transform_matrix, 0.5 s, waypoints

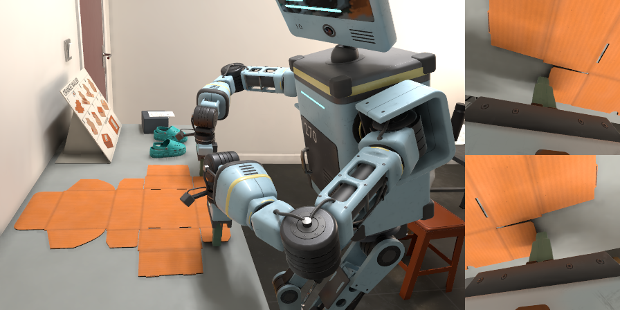R 398 -240 19, -1 -2 -100, -2 -100 2, 0. L 401 151 19, 0 2 -100, 1 -100 -2, 0. Base. Camera 545 923 594, -19 -90 -39, -98 17 8
right matrix: 1.000 -0.019 -0.006 0.398 -0.019 -1.000 -0.020 -0.240 -0.006 0.020 -1.000 0.019; gripper: 0.000
left matrix: 1.000 0.006 -0.002 0.401 0.006 -1.000 0.022 0.151 -0.002 -0.022 -1.000 0.019; gripper: 0.000
base: 0.000 0.000 0.000

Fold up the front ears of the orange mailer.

right matrix: 1.000 -0.007 -0.003 0.397 -0.007 -1.000 -0.002 -0.233 -0.003 0.002 -1.000 0.043
left matrix: 1.000 0.013 -0.004 0.400 0.013 -1.000 0.008 0.144 -0.004 -0.009 -1.000 0.043
